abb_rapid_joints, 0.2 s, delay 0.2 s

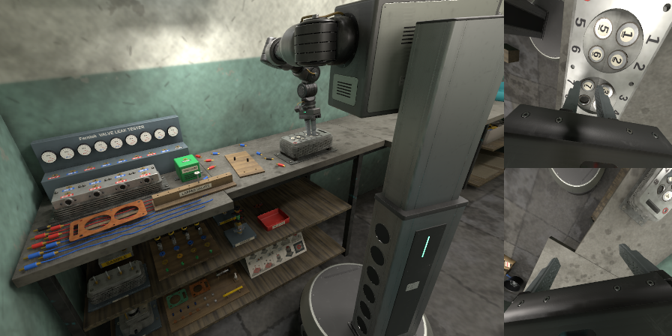R joints 123 35 -127 123 -62 14 -158, 450 -261 1102, 0 0 -100, 48 88 0, 110. L joints 87 1 -115 74 -65 15 89, 502 40 907, -20 -5 -98, 95 25 -20, 27. Torso joints 837. Base. Camera -598 597 1341, 87 -19 -45, -24 -97 -6
T_ROB_R: MoveAbsJ [123.2,34.8,-126.6,123.3,-62.0,14.0,-158.3], vmax, fine, tool0;
T_ROB_R: g_MoveTo 110.0;
T_ROB_L: MoveAbsJ [86.5,1.4,-115.1,74.4,-65.1,15.0,89.1], vmax, fine, tool0;
T_ROB_L: g_MoveTo 27.3;
Set_torso [836.6];
Set_base [0.0,0.0,0.0];

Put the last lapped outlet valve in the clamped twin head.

T_ROB_L: MoveAbsJ [87.2,1.9,-114.7,75.1,-65.5,15.3,89.3], vmax, fine, tool0;
T_ROB_L: g_MoveTo 32.3;
Set_base [0.1,0.0,0.0];
